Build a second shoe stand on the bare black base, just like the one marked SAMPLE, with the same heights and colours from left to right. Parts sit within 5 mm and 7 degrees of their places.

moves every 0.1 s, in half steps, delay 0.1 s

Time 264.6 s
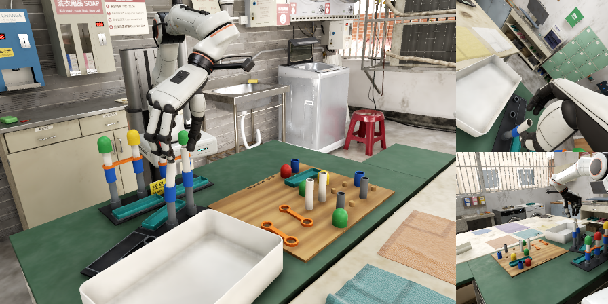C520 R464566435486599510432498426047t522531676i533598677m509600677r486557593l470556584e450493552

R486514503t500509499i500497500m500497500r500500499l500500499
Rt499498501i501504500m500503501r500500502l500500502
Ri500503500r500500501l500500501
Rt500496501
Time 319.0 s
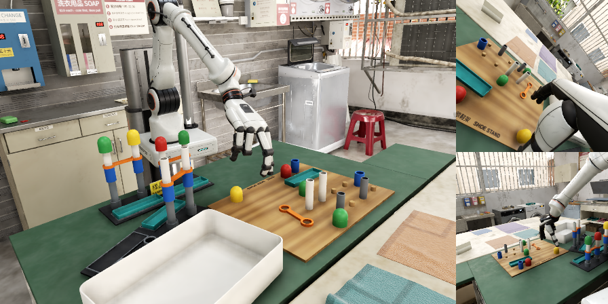C520 R510597485487599491560500420128t521490677i534640679m509638678r486557594l470555584e440478584

R477502487501488493500t500512500i500490500m500490500
R478504488503488494500t500511500i500489500m500488500
R483506489504488493500t500512500i500488500m500488500
R484508491504488493500t500512500i500489500m500488500
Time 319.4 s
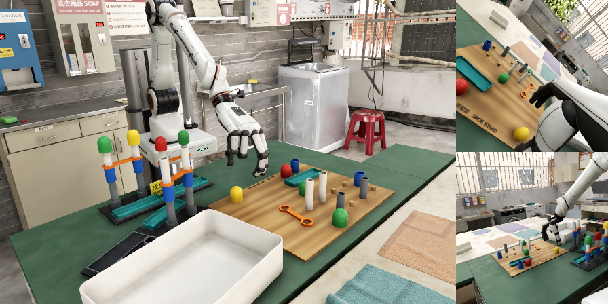C520 R506598482493599492567499426096t521507677i534624678m509625678r486557594l470555584e439478583

R483510492503488494500t500511500i500489500m500488500
R481512491504488493500t500510500i500488500m500488500
R481514491504488493500t500510500i500495500m500495500
R483514489504488493500t500503500i500496500m500496500
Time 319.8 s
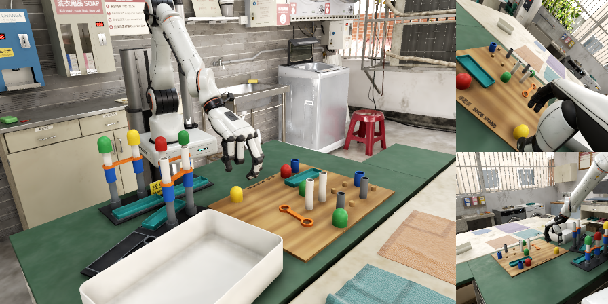C520 R503601480499600495574497433069t521521677i534611678m509611678r486557594l470555584e438479579

R484512491503488494500t500502500
R487512491503492494500t500502500i500497500r500500499
R491512495501494496500t500499500i500499500r499500500
R491512498t500501500
